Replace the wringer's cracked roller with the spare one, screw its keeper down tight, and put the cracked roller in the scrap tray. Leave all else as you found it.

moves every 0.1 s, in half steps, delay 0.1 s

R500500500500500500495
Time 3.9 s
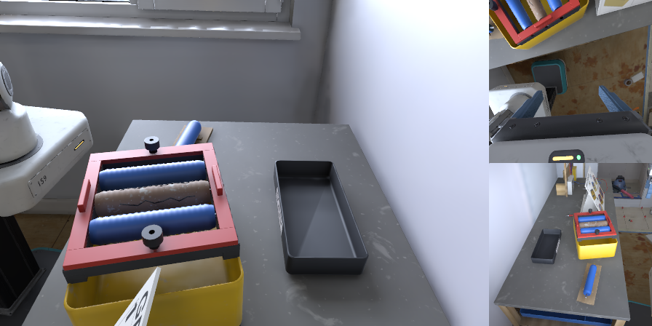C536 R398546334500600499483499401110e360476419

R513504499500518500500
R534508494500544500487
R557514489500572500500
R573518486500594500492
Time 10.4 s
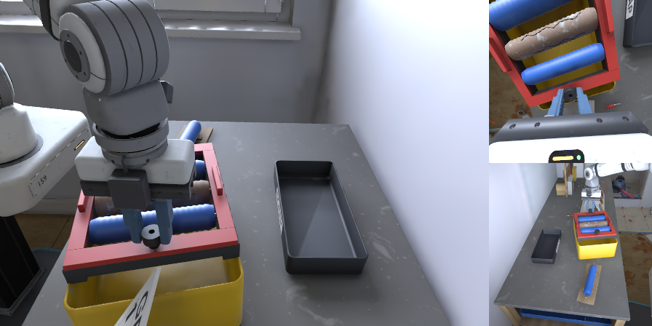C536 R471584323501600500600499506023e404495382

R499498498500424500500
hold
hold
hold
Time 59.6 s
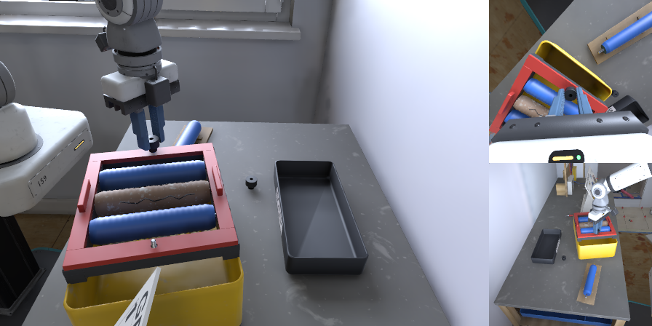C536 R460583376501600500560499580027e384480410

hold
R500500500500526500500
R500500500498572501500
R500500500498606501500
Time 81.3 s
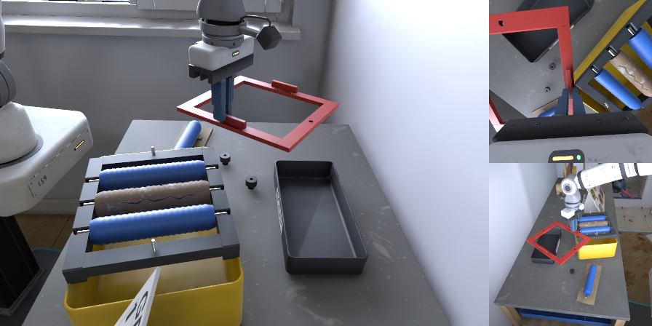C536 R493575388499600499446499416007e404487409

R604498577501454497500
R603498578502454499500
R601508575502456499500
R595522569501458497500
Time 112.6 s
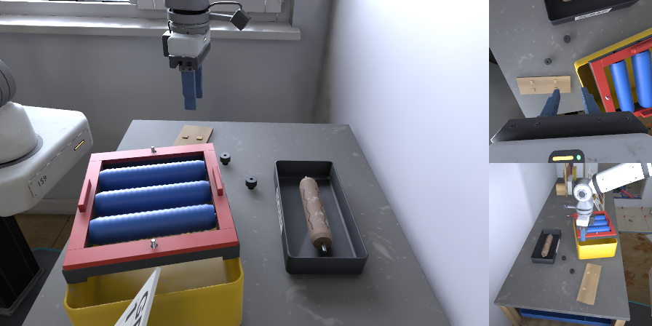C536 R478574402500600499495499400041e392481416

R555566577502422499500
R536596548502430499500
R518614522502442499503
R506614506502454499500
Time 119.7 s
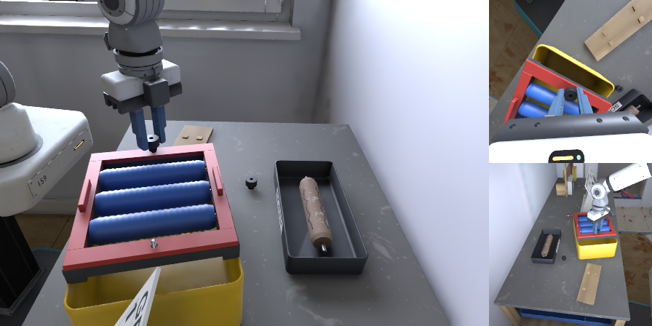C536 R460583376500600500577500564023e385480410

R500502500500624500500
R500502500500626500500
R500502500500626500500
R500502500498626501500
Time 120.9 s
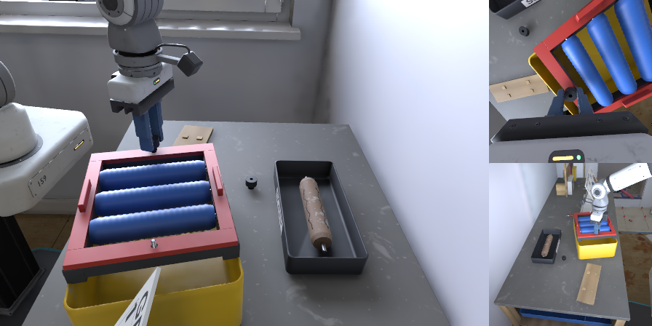C536 R460583376501600500459500409023e385480410

R498502501501624502500
R498502501501626502500
R498502501501626502500
R498502501501624502500
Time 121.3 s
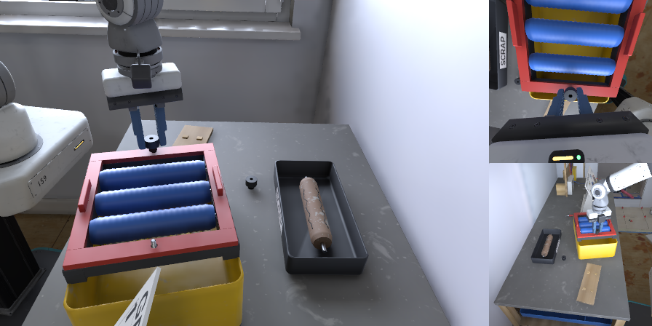C536 R460583376501600499403501475023e385480410

R498502501501624502500
R498502501501626502500
R498502501501626502500
R498502501501624502500
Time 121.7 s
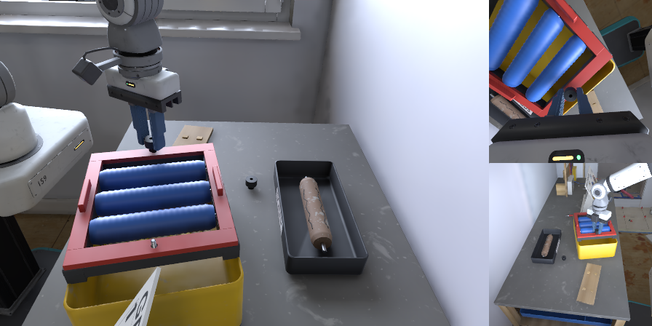C536 R460583376501600499420501560023e385480410

R498502501501624502500
R499502503503626501500
R499502503503618501500
R500502500503576501500
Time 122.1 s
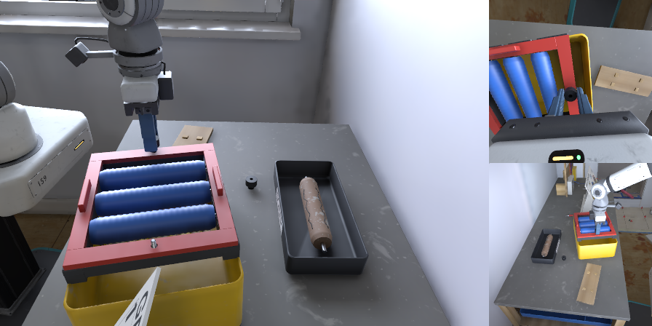C536 R460583376500600499497501600023e385480410

hold
hold
hold
R500502500502500499510
hold
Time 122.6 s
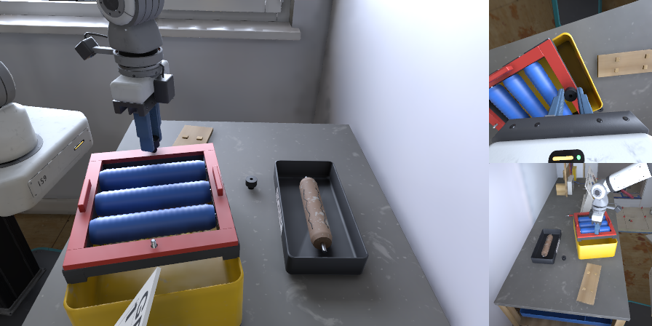C536 R460583376500600499519501598023e385480410

hold
hold
R498500501500474500500
R498500501500426500500
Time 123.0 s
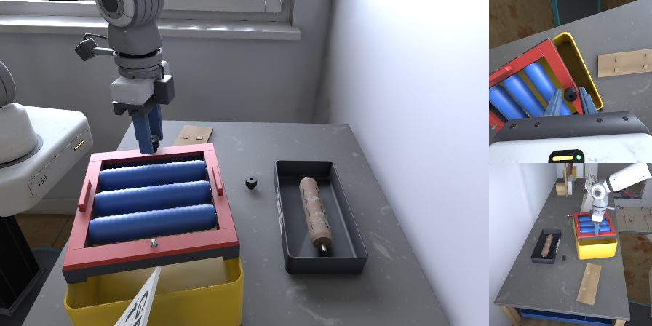C536 R460584376500600500518500598033e385480410

R500498500500392500500
R500498500500380500500
R500498500502378499500
R500500500502378499500
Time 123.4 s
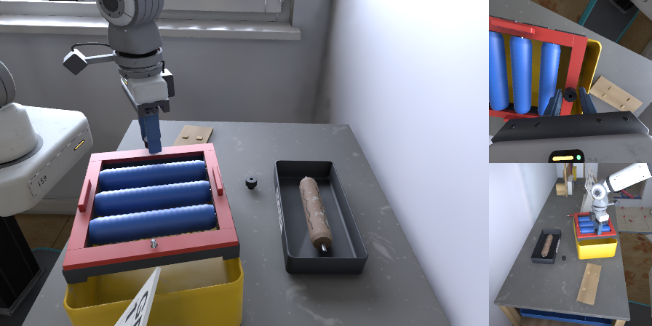C536 R460583376500600500445500583033e385480410

R500500500500378500500
R500500500500376500500
R501500502500376500500
R500500500502378499500
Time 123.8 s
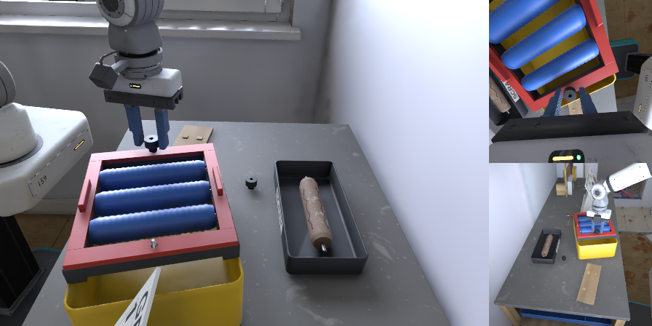C536 R460583376500600500400500510033e385480410

R500498500500378500500
R500498500500378500500
R500500500500378500500
R500500500502378499500
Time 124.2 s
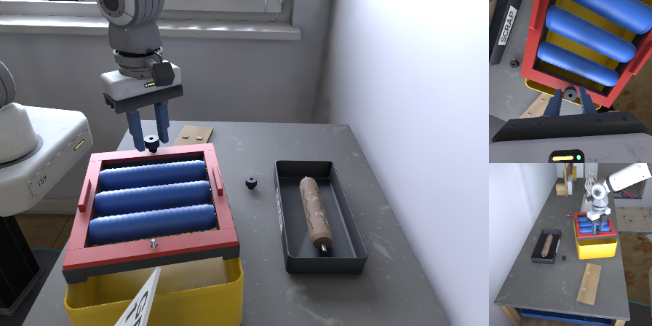C536 R460583376500600500429500429033e385480410

R500500500502378499500
R500498500500378500500
R500498500500376500500
R500500500500376500500
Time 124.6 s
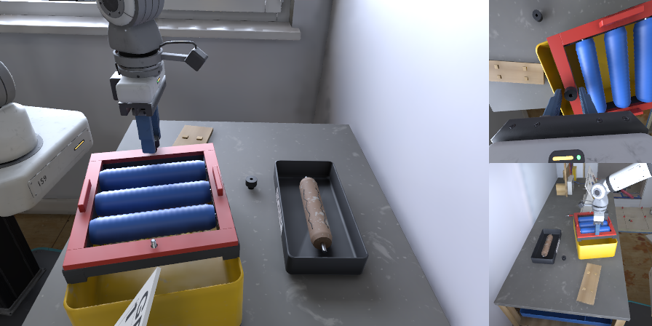C536 R460583376500600500499500400033e385480410

R500500500500378500500
R500500500500378500500
R500498500502378499500
R500498500502378499500
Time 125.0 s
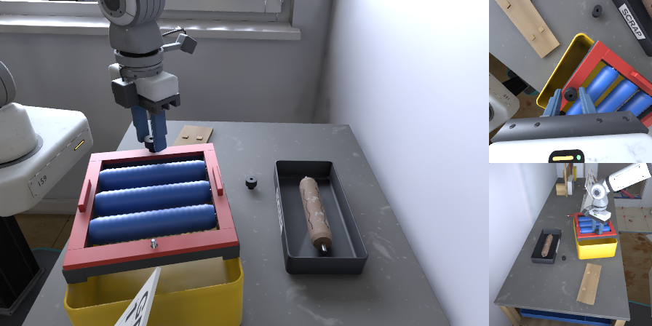C536 R460583376500600500584500445033e385480410

R500500500502378499500
R500500500499378498500
R500500500499404498466
R500498500500450500500
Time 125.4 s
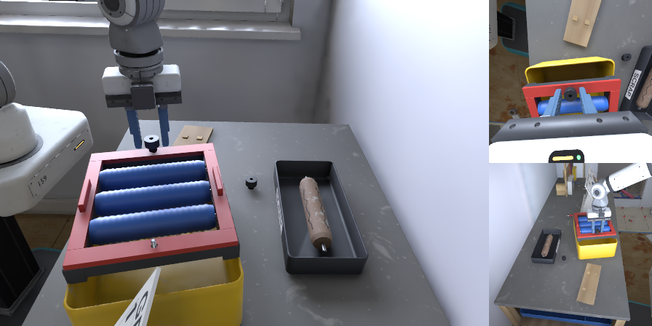C536 R460583376500600500596500528033e385480410

hold
hold
hold
hold
R500500500500528500500
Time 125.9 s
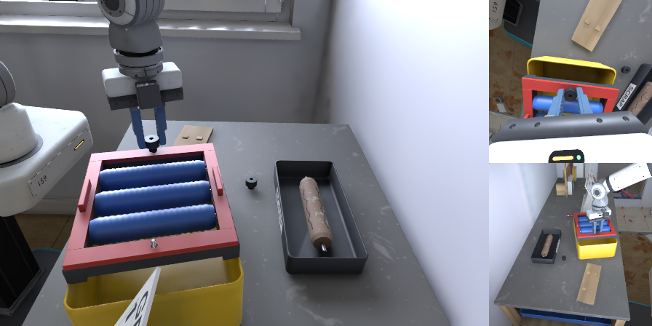C536 R460583376500600500592500540023e385480410

R500500500500574500500
R500500500500608500500
R500500500500620500500
R499500498498622501500
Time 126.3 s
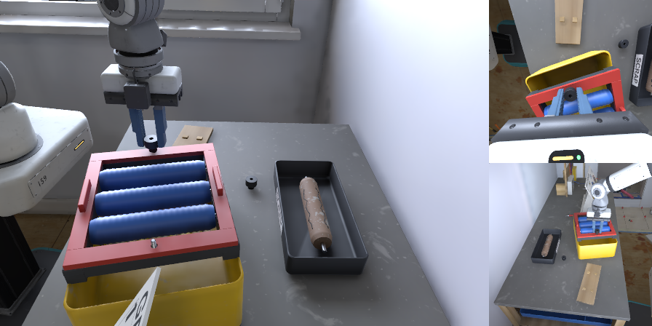C536 R460583376500600500599500485023e385480410

R499500498498622501500
R499500498498622501500
R497500499499624503500
R497500499499624503500
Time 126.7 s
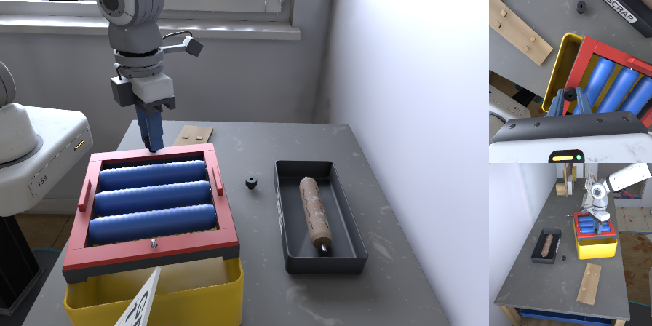C536 R460583376501600500551500414023e385480410

R497500499499622503500
R498500501499622503500
R498500501499622503500
R498500501501622502500
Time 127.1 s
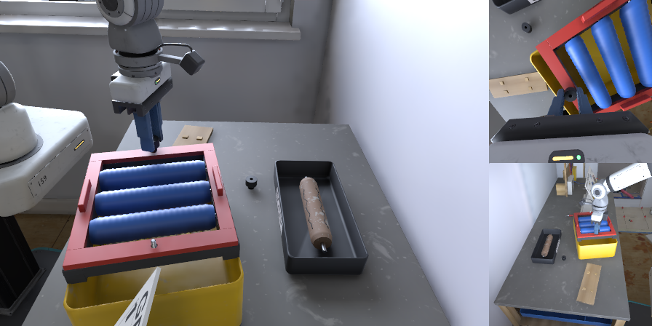C536 R461583376501600500465500406023e385480410

R497500502501622502500
R497500502501622502500
R499500503501624502500
R499500503502624503500
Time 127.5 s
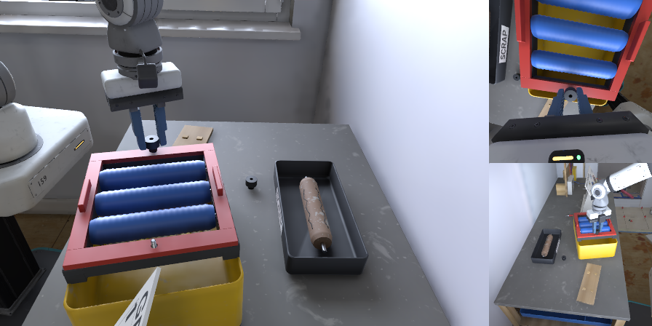C536 R460583376501600499410501457023e385480410

R499500503501622502500
R499500503501622502500
R499500503501622502500
R499500503501622502500
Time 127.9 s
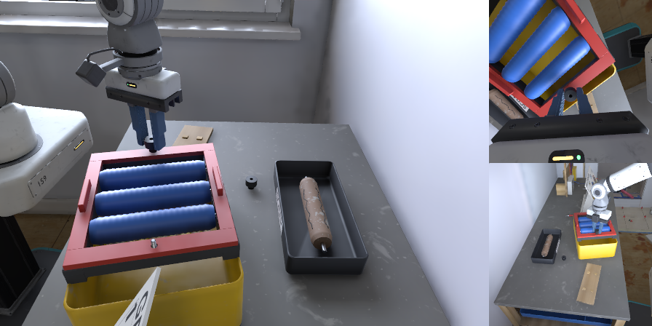C536 R460583376501600499415501552023e385480410

R501500502501624502500
R501500502501624502500
R501500502501622502500
R501500502501596502500
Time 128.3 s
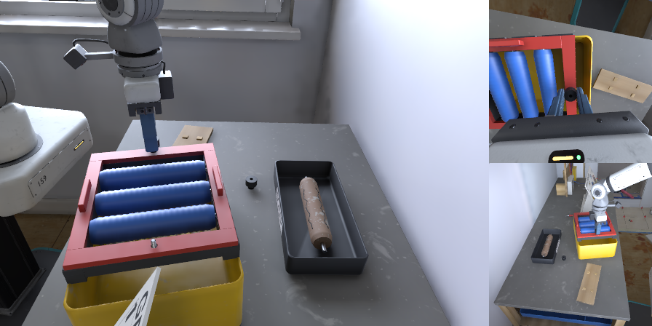C536 R460583376500600499476501597023e385480410

R501500502501550502500
hold
hold
hold
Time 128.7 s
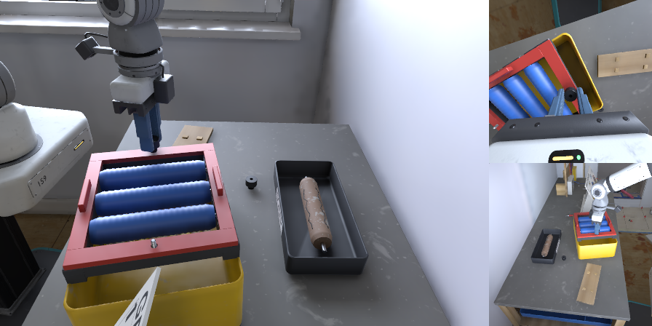C536 R460583376500600499520501598023e385480410

R501500502502498499510
hold
hold
R500500500501500502500
R499500498500474500500
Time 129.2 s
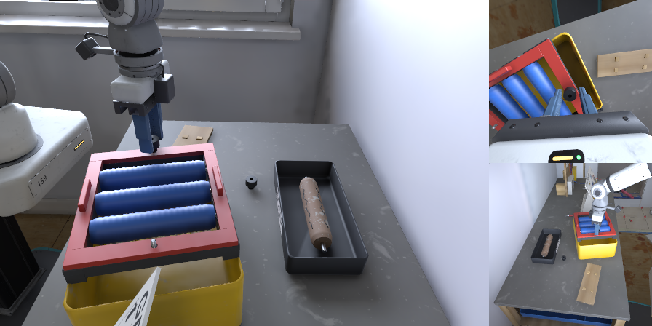C536 R460583376500600500519500598033e385480410

R500500500500426500500
R500498500502392499500
R500500500502380499500
R500500500500378500500
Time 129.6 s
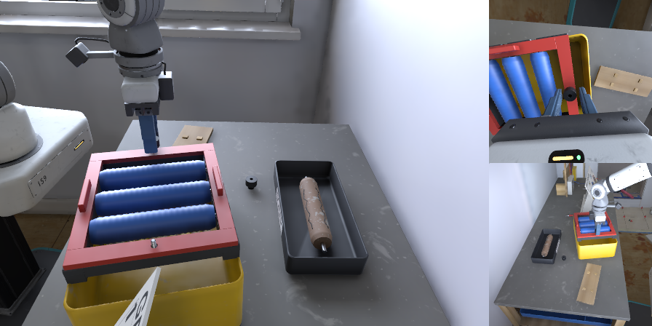C536 R460583376500600500475500597033e385480410

R500500500500376500500
R500498500502376499500
R499500498502378499500
R500500500500378500500
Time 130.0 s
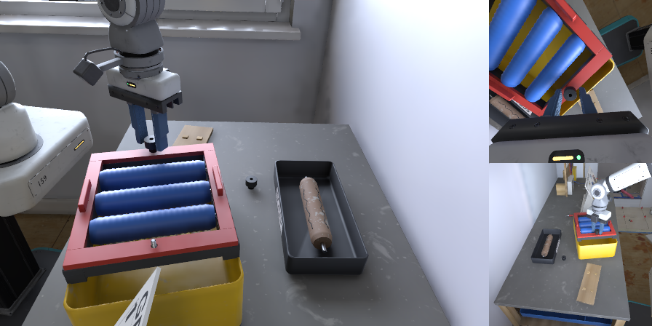C536 R460583376500600500409500542033e385480410

R500500500500378500500
R500500500502378499500
R500500500502378499500
R500498500500378500500
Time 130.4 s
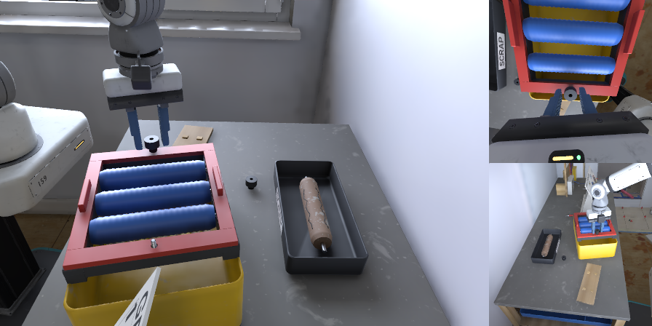C536 R460583376500600500410500456033e385480410

R500498500500378500500
R500500500502376499500
R500500500502376499500
R500500500500378500500
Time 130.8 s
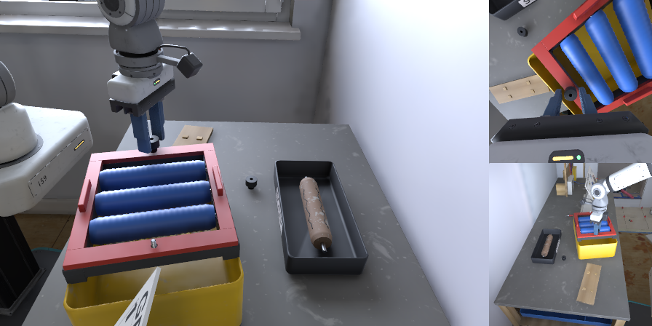C536 R460583376500600500477500403033e385480410

R500500500500378500500
R500500500502378499500
R500500500502378499500
R500500500499378498500
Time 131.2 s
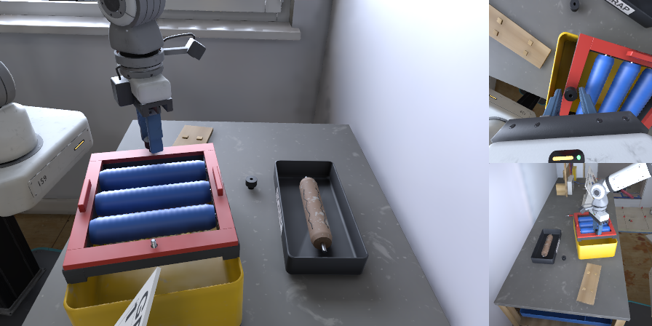C536 R460583376500600500561501421033e385480410

R500500500499378498500
R500498500502378499500
R500498500502376499500
R500500500500404500467
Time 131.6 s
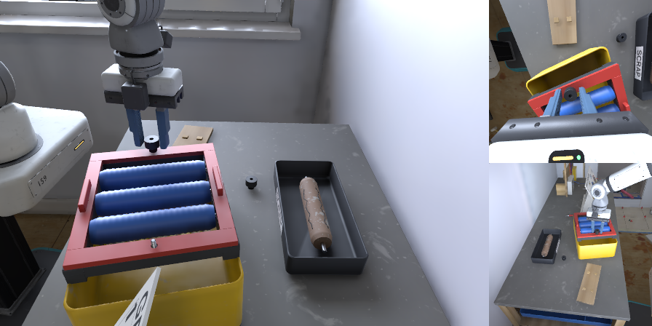C536 R460583376500600500600500497033e385480410

R498500501500452500500
R500500500500486500500
hold
hold
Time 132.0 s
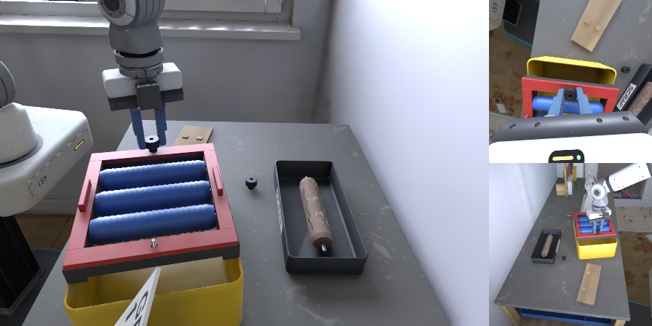C536 R460583376500600500592500540023e385480410

hold
R500500500500528500500
R500500500500574500500
R500500500500608500500
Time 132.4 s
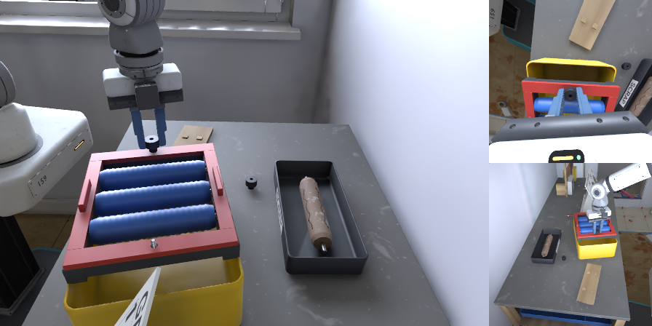C536 R460583376500600500596500527022e385480410

R500500500498620501500
R499500498498622501500
R499500498498624501500
R499500498498622501500
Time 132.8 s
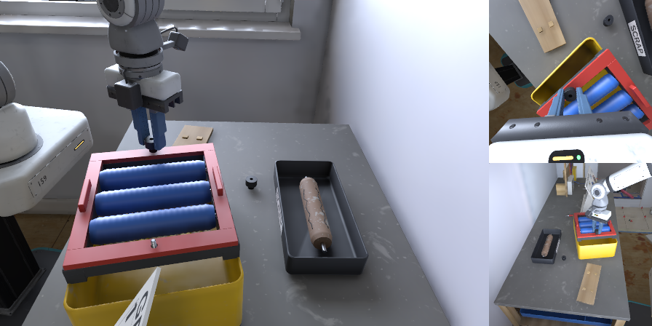C536 R460583376500600500583500444022e385480410

R497500499499622503500
R497500499499622503500
R497500499499624503500
R498500501499622503500
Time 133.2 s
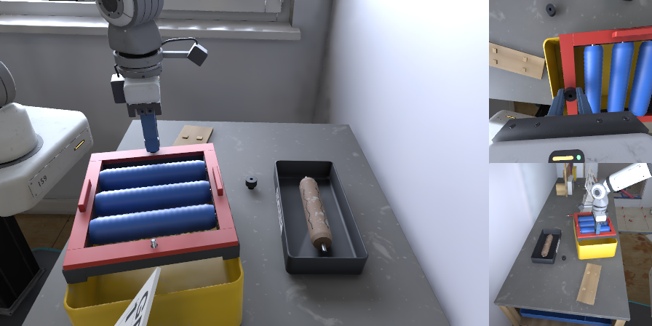C536 R461583376501600500509500400022e385480410

R498500501499622503500
R498500501499622503500
R498500501499622503500
R498500501502622503500
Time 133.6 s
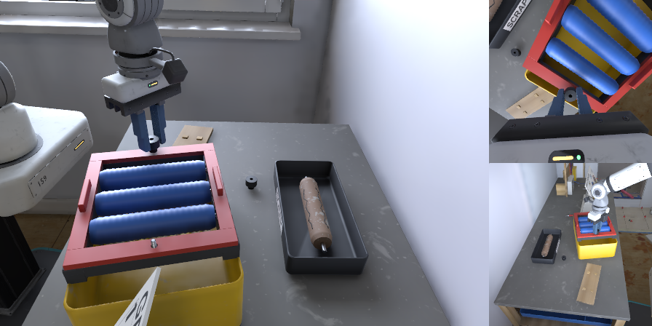C536 R460583376501600500437500422022e385480410

R498500501501624502500
R499500503501624502500
R499500503501622502500
R499500503501622502500
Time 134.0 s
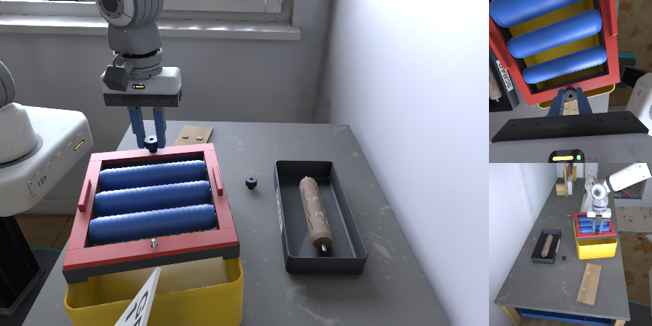C536 R460583376501600500401501511022e385480410

R499500503501624502500
R499500503501624502500
R501500502502622503500
R501500502502622503500
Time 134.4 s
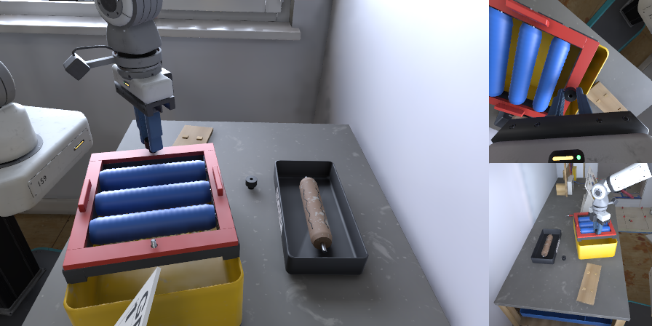C536 R460583376501600499437501578022e384480410

R501500502501622502500
R501500502501596502500
R501500502501550502500
hold
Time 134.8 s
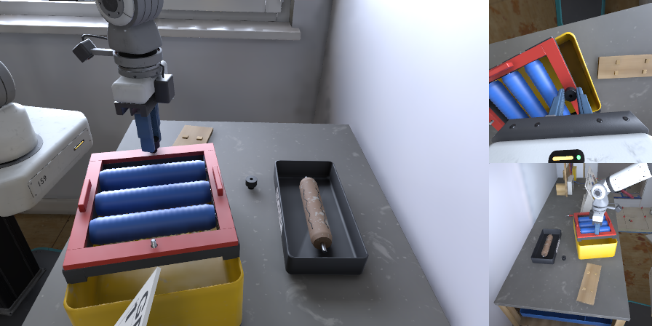C536 R460584376501600499517501598022e385480410

hold
hold
R500500500501500502511
hold
hold
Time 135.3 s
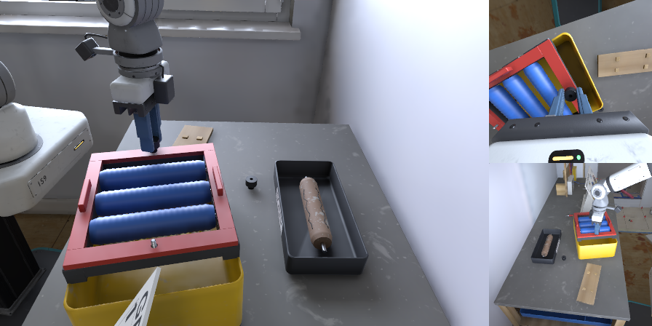C536 R460584376500600499520501598023e385480410

hold
hold
hold
R500500500502472499500
R500500500502426499500
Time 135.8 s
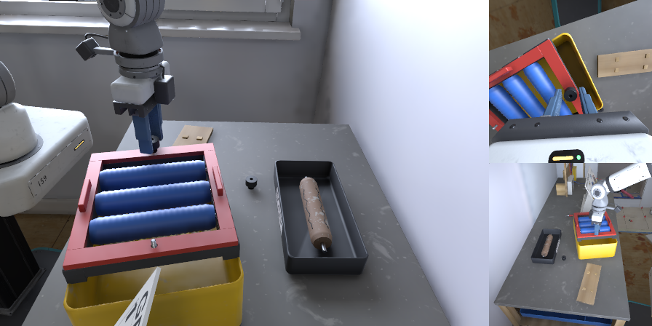C536 R460584376500600500520500598033e385480410

R500498500500392500500
R500498500500380500500
R500500500502376499500
R500500500502376499500
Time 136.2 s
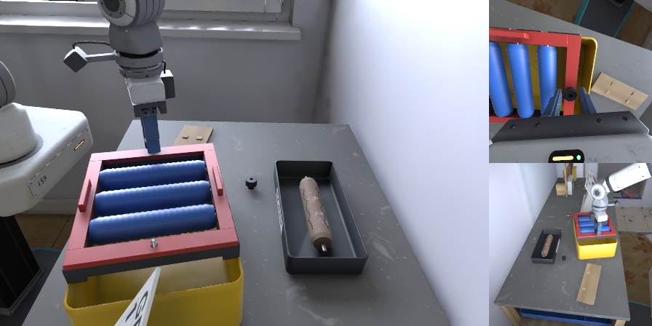C536 R460583376500600500455500589033e385480410

R500500500502378499500
R500500500500378500500
R500500500500378500500
R500500500502378499500
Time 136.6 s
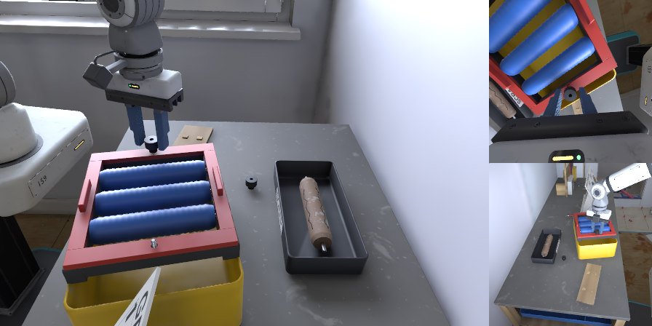C536 R460584376500600500402500521033e385480410

R500500500502378499500
R500500500500378500500
R500498500500376500500
R500498500502376499500
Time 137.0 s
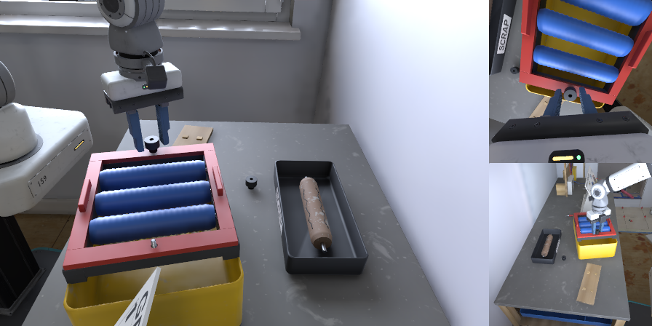C536 R460584376500600500422500438033e385480410

R500500500502378499500
R500500500500378500500
R500500500500378500500
R500500500502378499500
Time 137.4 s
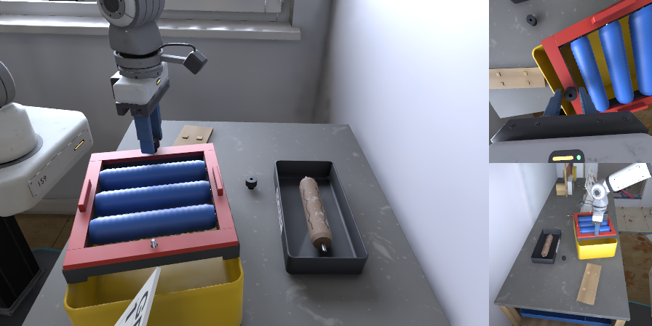C536 R460584376500600500499500400033e385480410

R500500500502378499500
R500500500499378498500
R500500500499378498500
R498498501502376499500
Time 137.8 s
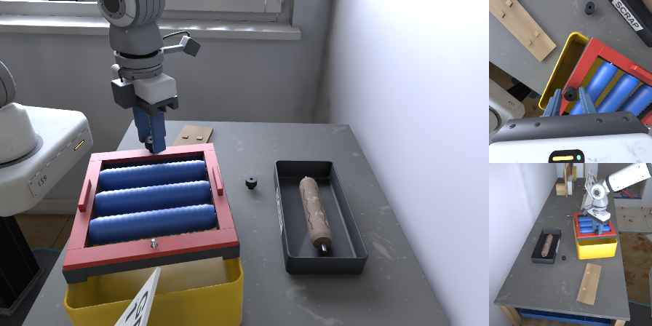C536 R460584376500600500577500436033e385480410

R500498500502376499500
R500500500500378500500
R500500500500404500467
R500500500500452500500
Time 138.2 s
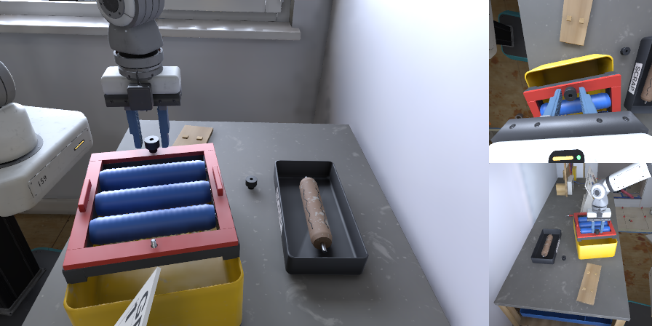C536 R460583376500600500598500519033e385480410

hold
hold
R500500500500500500500
hold
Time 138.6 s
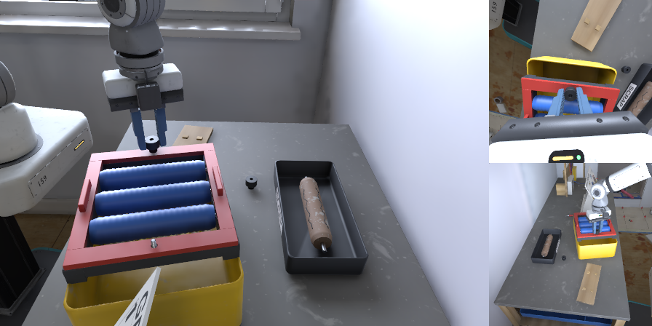C536 R460584376500600500592500540023e385480410

R500500500500526500500
R500500500500574500500
R500500500500608500500
R500500500498620501500
